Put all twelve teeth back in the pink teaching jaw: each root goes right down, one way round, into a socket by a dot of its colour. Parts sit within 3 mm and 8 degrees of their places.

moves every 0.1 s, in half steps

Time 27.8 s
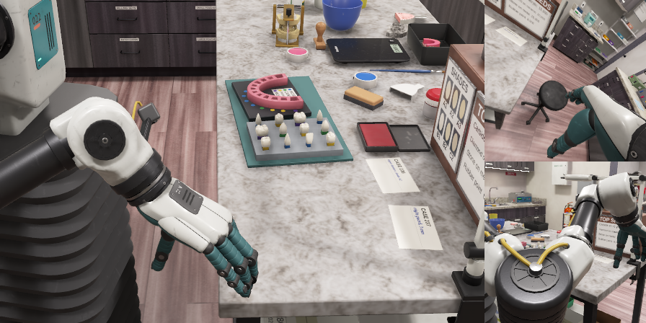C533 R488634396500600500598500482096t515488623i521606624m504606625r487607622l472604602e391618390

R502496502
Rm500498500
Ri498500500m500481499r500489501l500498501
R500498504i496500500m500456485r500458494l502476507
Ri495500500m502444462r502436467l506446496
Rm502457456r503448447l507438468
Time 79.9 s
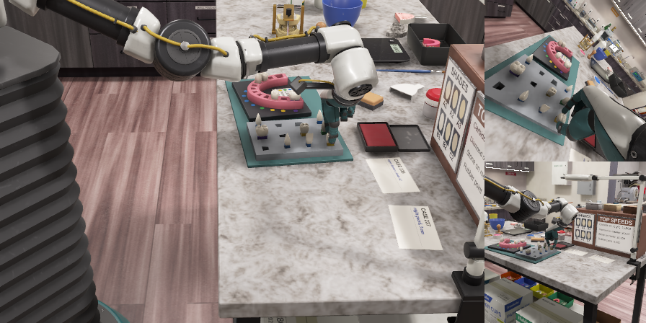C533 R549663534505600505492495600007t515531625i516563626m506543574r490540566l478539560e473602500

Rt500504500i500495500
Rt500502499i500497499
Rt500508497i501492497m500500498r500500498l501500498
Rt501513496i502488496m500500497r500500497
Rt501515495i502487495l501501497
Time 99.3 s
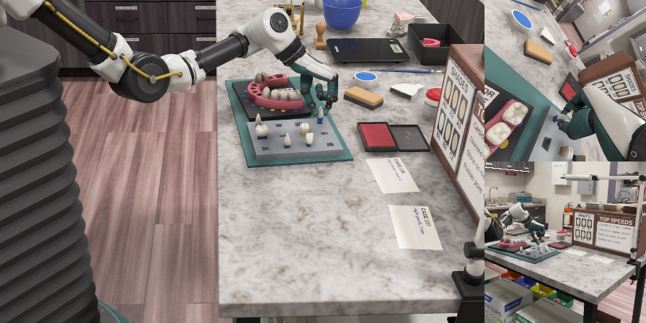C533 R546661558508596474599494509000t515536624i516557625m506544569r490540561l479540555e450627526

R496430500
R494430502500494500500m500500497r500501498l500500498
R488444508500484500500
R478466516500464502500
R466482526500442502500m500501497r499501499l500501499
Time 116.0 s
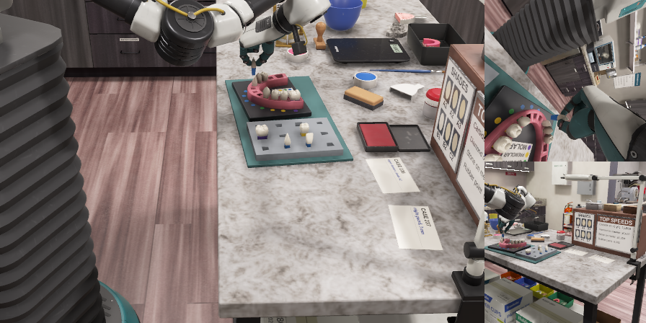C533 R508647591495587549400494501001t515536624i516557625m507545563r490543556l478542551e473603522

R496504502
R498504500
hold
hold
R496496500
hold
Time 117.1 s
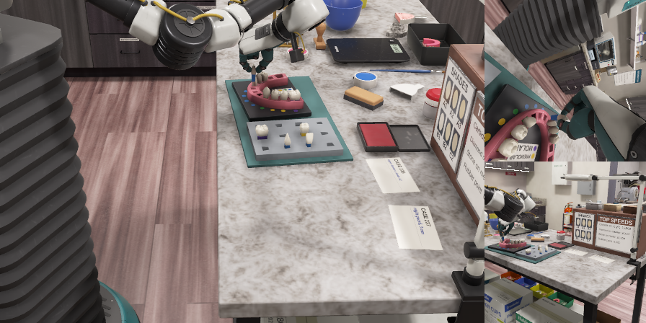C533 R508652591496587549400494504001t515536624i516557625m507545563r490543556l478542551e472605523

R496526500500502498500
R496518502
R498512500
R498508500
hold
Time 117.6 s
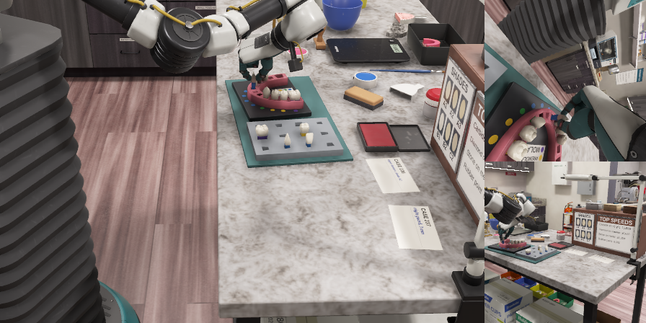C533 R508657591497587549400495504000t515536624i516557625m507545563r490543556l478542551e470607525

hold
hold
R496502500500502500500t504520493i504480492
R496508500500504500500t504524490i504477489
R496516500i503476489
R498522500t505523491i500475488
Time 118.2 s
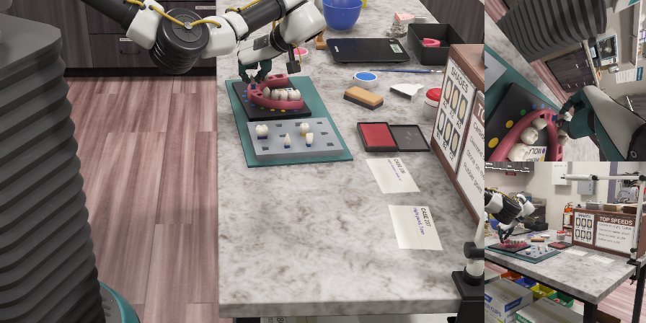C533 R508659591498587549400495506000t513537623i519557626m507545563r490543556l478542551e470608524

R500528500t507522491
R500528500
R498524502
R496518502t504523490
hold
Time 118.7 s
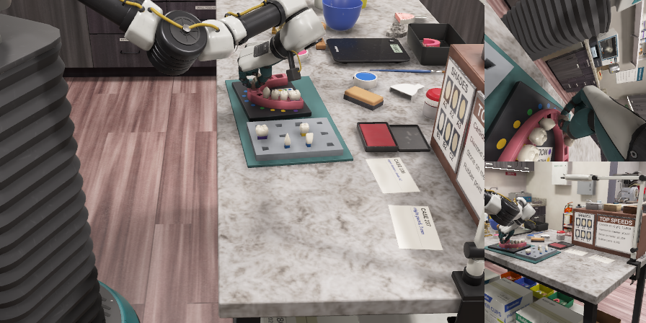C533 R508662591498587550400495506000t513536624i516556625m507545562r490543556l478542551e469609526

hold
hold
R498508502498498500500t502512496i502487495
R496500500t500500501i500499500
R496498500498498500500t500498500i500502500
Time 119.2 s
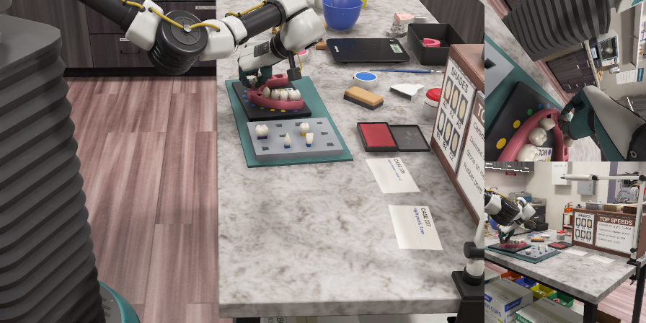C533 R508662591498587549400494505002t512535624i516557625m507545562r490543556l478542551e469609526

R496494500t500496500i499504500
R496484502t501492499i499508499m500500502r500499502l500499501
R496470502t502492500i499509500m500497504r500497503l501497503
R496448500t502495500i499506500m499500505r500498506l500499504
R496428498t502497501i500504501m500498505r500499504l500499503
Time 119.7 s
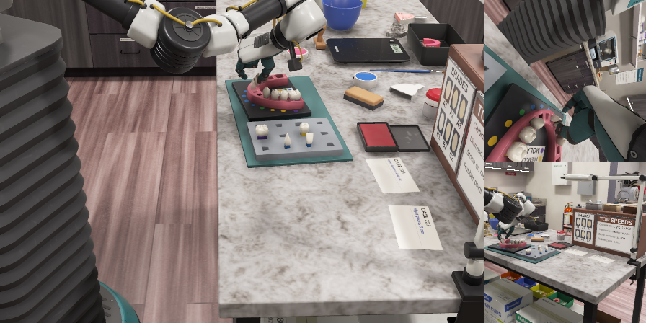C533 R508655591497587549400495504014t514527624i515567625m507544567r490540560l478540554e470607524

R498418500500502500500i500502500m499500507r500500503l501499506
R498422502m500500505r500500502
R498444502m500501504r500500502
R498466502500502500500m500500502r500500502
R498484500m500500502r500500502
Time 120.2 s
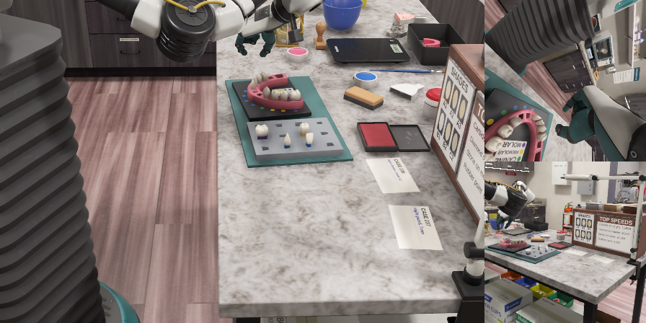C533 R508641591498587548400495506016t515525625i515569625m506543573r490541564l479539559e474599519

Rr500500502
Rr500500502
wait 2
B502501497
B506505487
B513509472
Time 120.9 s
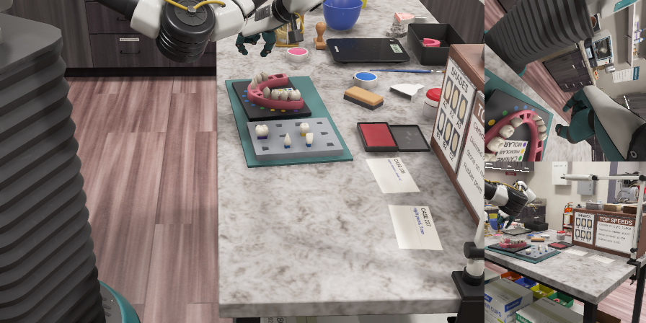C533 R509641589499587549400494508016t515525625i515569625m506543574r490540566l479539559e473599518

B521513457
B527517445
B531520436
B534522430
B536523426
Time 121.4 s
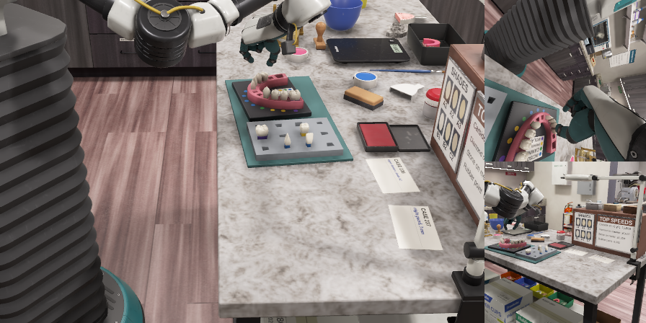C533 R512641575509587548404495528016t515525625i515569625m506543574r490540566l479539559e463599512

R500498500 B536522426
B534521430
B531519437
B525516447
B520513458
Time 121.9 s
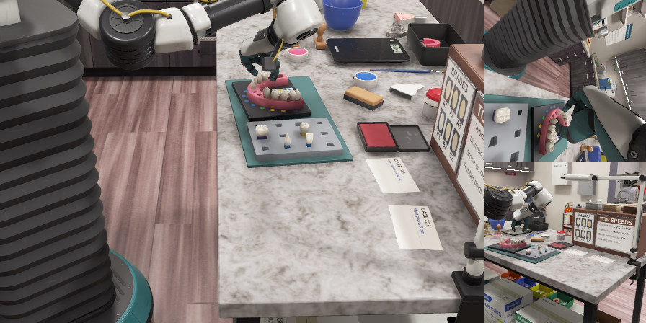C533 R513641558520587544414495551016t515525625i515569625m506543574r490540566l479539559e449599509

B513509472
B506504487
hold
hold
hold
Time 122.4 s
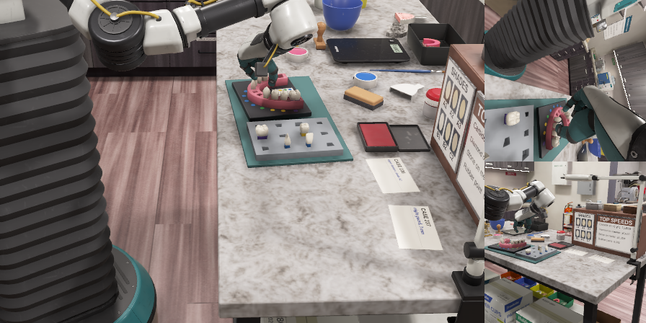C533 R512641553523587543417495555016t515525625i515569625m506543574r490540566l479539559e446599508

hold
hold
hold
hold
hold
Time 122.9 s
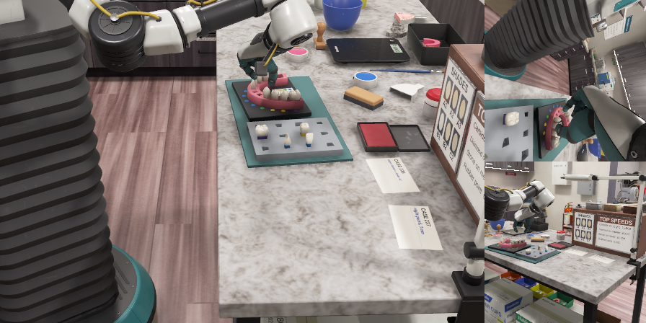C533 R512641554523587543417495555016t515525625i515569625m506543574r490540566l479539559e446599508

R496496498498506502500t500498500i500502500
R496496496494514504500
R496496488488530510500t500498500
R498494482482546516500
R498494474478558522500
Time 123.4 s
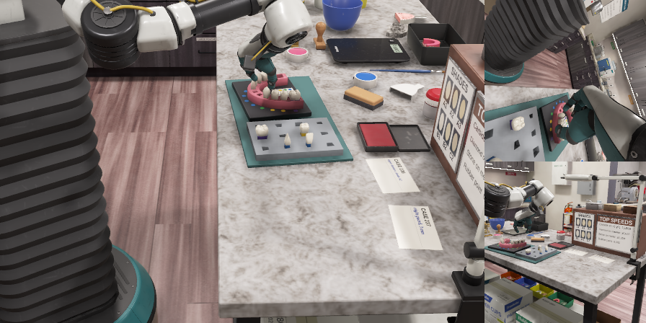C533 R512641551524592531430494571019t515523625i515571625m506543574r490540566l479539559e443595503

R498494472478566526500
R500502472482566528500
R502512474486562528500
R502534478492552526500
R502554482496540520500
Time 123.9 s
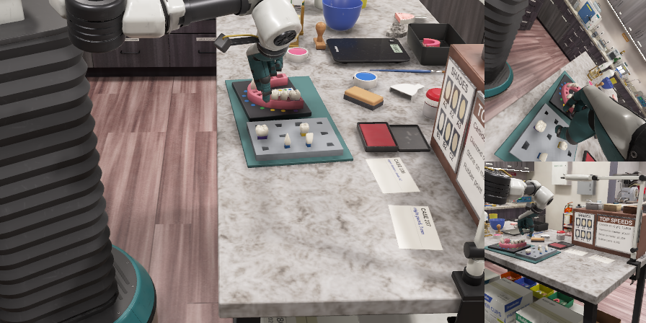C533 R512644543510599507479495598019t515523625i515571625m506543574r490540566l479539559e440585496

R498560490498524512500
R498548496498512504500
R498528500
R498514502
hold
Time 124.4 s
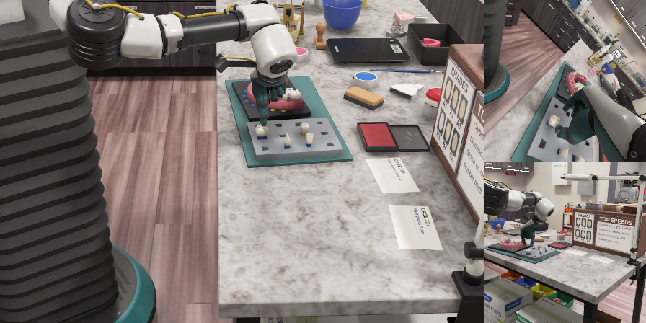C533 R512656541505600505491495599019t515523625i515571625m506543574r490540566l479539559e439594498

hold
hold
R498506502
R498516502500500502500
R498524502
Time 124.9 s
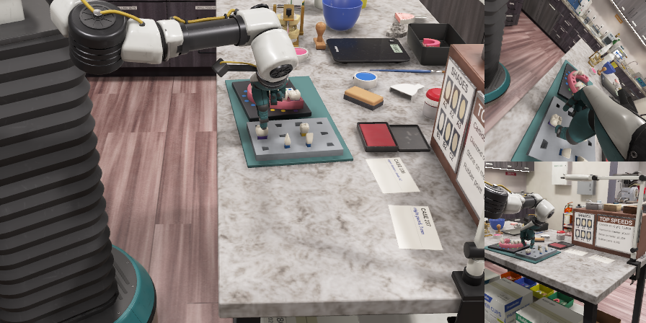C533 R512658541504600505491495599019t515523625i515571625m506543574r490540566l479539559e439596499

R498526502t500506500i500496500
R498522502
R498514502t500506500i500495500
R498506502t500505500i500495500
R498502502t500505500i500495500
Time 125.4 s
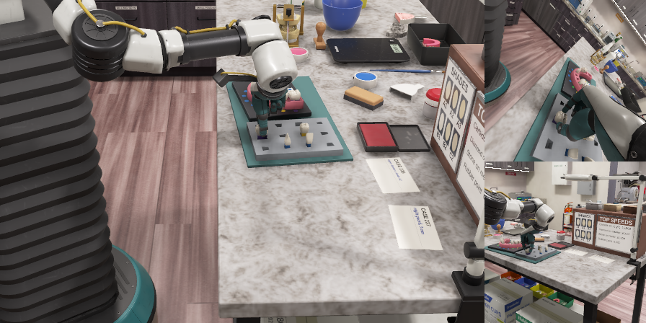C533 R512663541504600505491495599010t515530625i515566626m506543574r490540566l479539559e439601502

Rt500500499i500495500
Rt501505498i501496499
Rt501511497i501491497m500500497r500500497l500501498
Rt502517495i502487495l501500497
R498498502m500500497
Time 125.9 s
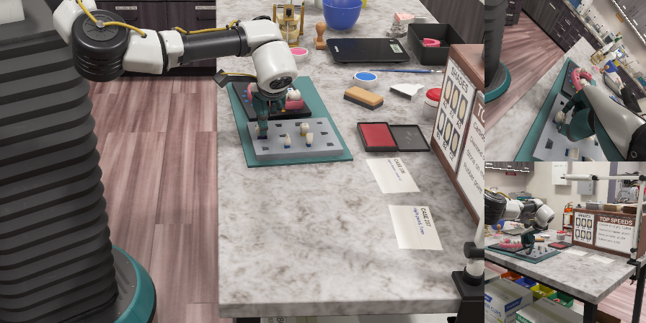C533 R512663541504600505491495599008t515531624i515564625m507543572r490540563l479539557e439601502

Rm500500497r500500497l501500497
Rt501515496m500500497
R498496502m500500497r500500497l500500498
R498492502m500500497r500500497l500500498
R498480502
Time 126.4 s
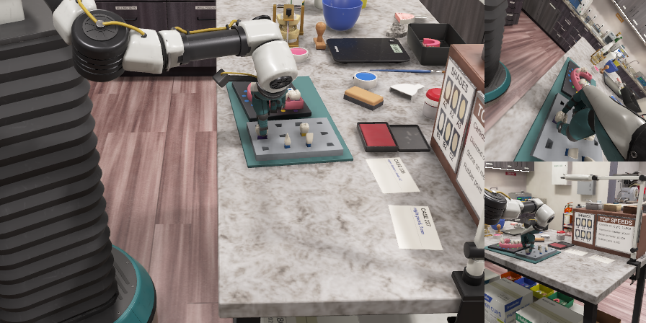C533 R512663541504600505491495599008t515531624i515564625m507544567r491540559l479539554e439601502

R498464502m500500497r500501497l500501498
R496446502
R496432500m500500497
R500430506500506500500m500501498r499501499l500501499
R504444516500516500500
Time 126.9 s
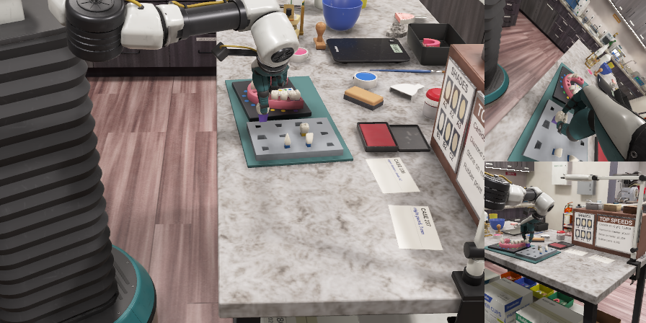C533 R512649542504600505494495600008t515531624i515564625m507544564r490541557l479541552e439589496

R508466532500534500500
R514484550500554500500m500501499r500501499l500501499
R516494560500564500500
R514496560502560498500
R512498554502554498500
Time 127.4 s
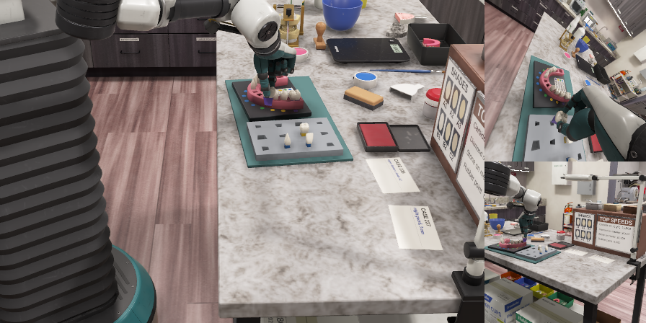C533 R516646554506600502539496592008t515531624i515564625m507545562r490542556l478542551e438579492

R512498550502552498500
R512498550502552498500
R512498550500554498500
R514498552500556498500
R514496554500560498500
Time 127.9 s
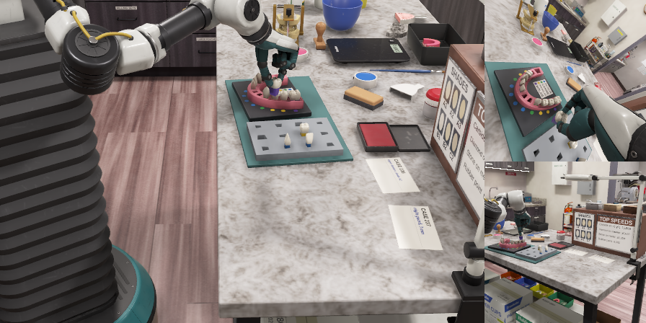C533 R520646566507600500577494563009t515531624i515564625m507545562r490542556l478542551e433608503

R512496558500562498500
R512498560498566498500
R510500560498568500500
R508500560500570500500
R508500562498576500500
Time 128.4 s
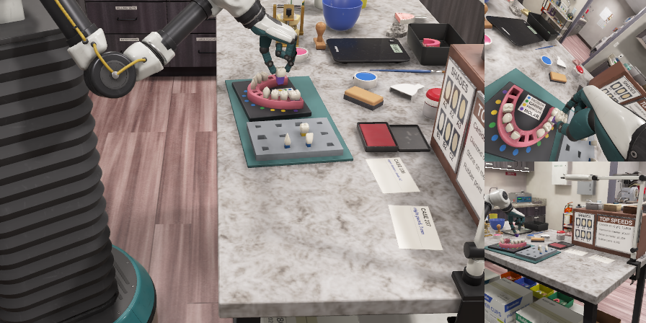C533 R524646581507600497599493507009t515531624i515564625m507545562r490542556l478542551e431635545

R506500566498580500500
R504498570498584500500
R502498568496584500500
R502498568496584500500
R500498564498584500500
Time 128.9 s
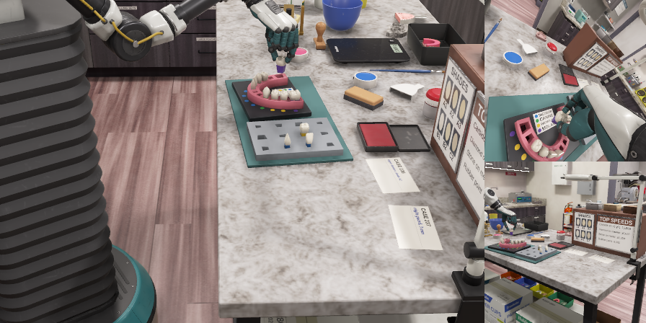C533 R525646598502600492578493438008t515531624i515564625m507545562r490542556l478542551e434629585

R500496558498580500500
R500496554498574500500
R498496544500562498500
R496496536500550498500
R496498522500534500500
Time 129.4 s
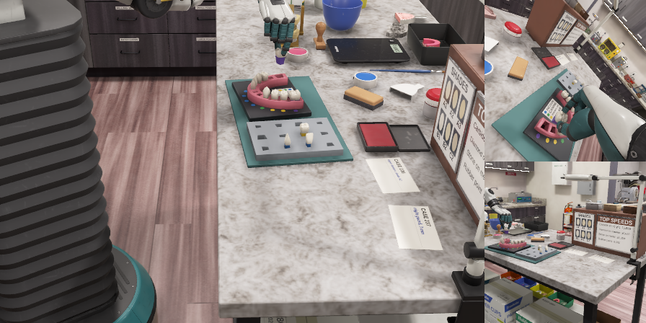C533 R525646610498600491532492406009t515531624i515564625m507545562r490542556l478542551e445610602

R496498512500518500500
R496502504
R496504502
hold
R496500500
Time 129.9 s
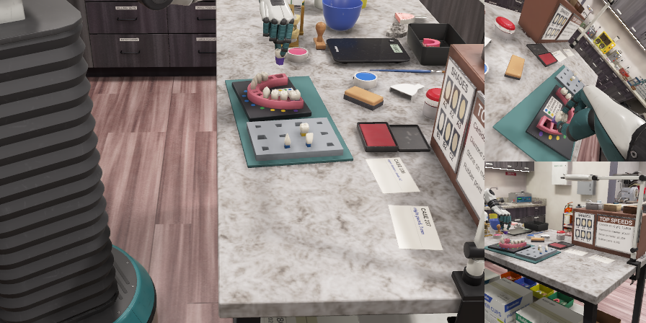C533 R525647610497600491528492404009t515531624i515564625m507545562r490542556l478542551e447605603

R496498500500500500500
hold
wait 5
R496504498502502498500
R496514498504502496500
R496524498504502496500
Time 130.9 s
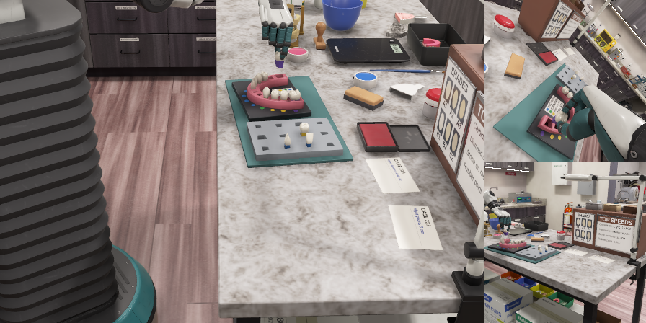C533 R525649610498600492527493404009t515531624i515564625m507545562r490542556l478542551e447607603

R498528500
R498524502
R496518502
R496512500
R496508500
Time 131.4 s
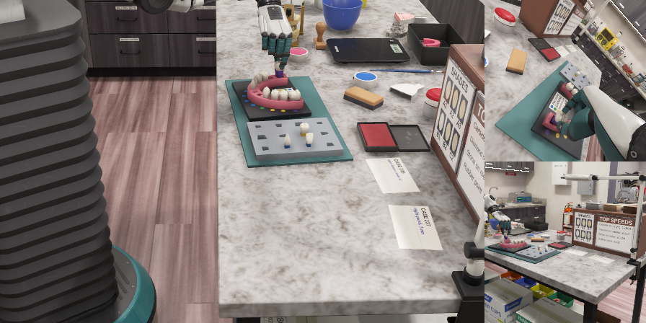C533 R525656610499600493526494404009t515531624i515564625m507545562r490542556l478542551e446607603

R498502500
hold
hold
R496500500500504500500t502518494i503483495m500500501
R496506500t504528489i505474490l500500501
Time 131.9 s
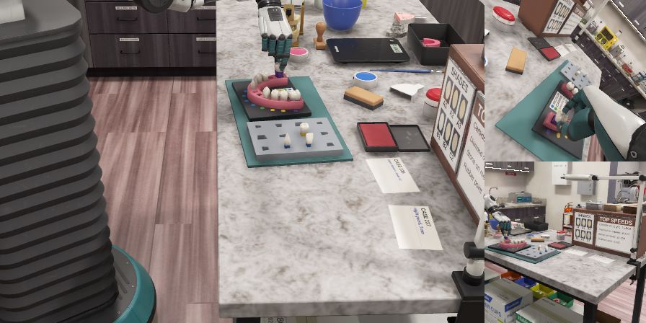C533 R525657610499600493525494403008t515531624i516564625m507545563r490542556l478542551e447607603

R496514500t504532486i506470487
R496524500500502500500t504532486i503469486
R496528500t507531486i500469485
R496530500t509531486i504469486m500500499r500501500l500500499
R494526498
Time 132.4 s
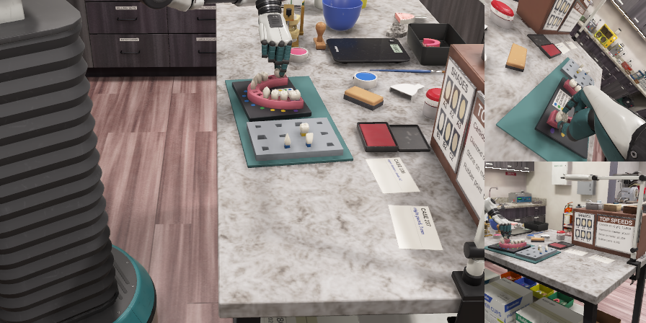C533 R526661610500600493523493403007t513532624i515564625m507545563r490543556l478542551e448605603

R496518498
hold
hold
R496508500500496502500t505524491i504476491
R496500500t502509498i501492498
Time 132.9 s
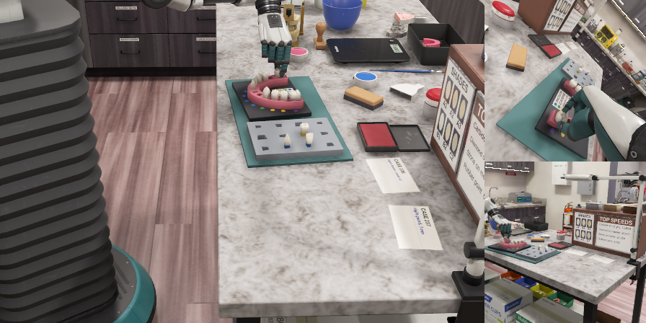C533 R525661610500600493525494403008t514532624i516564625m507545562r490543556l478542551e448605603

R498498500500496502500t500499500i500501500
R498494500t499497500i499503500
R496486500t500495500i500505500
R496476500t501490500i500509500m500499505r500498503l501499504
R496464498i500506500m500498507r500499503l500499503
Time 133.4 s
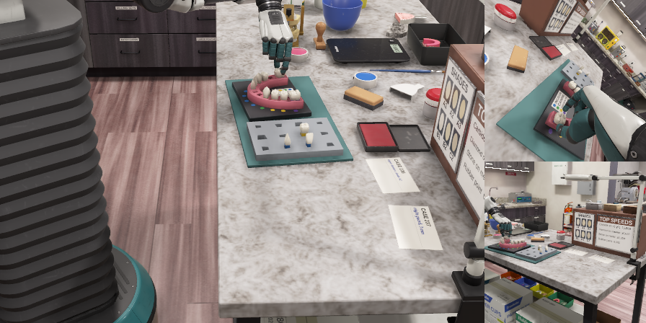C533 R526658610499600493526494404019t514524624i515572625m507545565r490542558l478541552e447606603

R496456494500496500500t501498500i500499500m500499508r500498506l501498506
R500464472500482500500m499499507r500499503l500500503
R506482448500468500500t501504500l500500503
R510494422500456500500m500500502r500500502l500500502
R514496406500446500500t500501500m500501502
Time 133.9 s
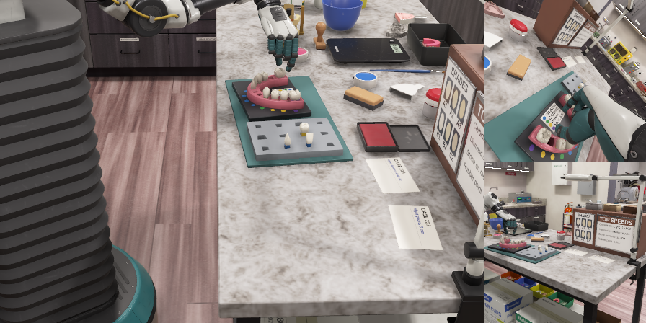C533 R528653598500600494549494413016t515525624i515569625m506543573r490541562l478540557e443618594

R514498394498438502500
R516496384498430502500m500500501r500500502l501500501
R518494376500424500500
R518494374500424500500r500500502
R518494378498426500500l500499501
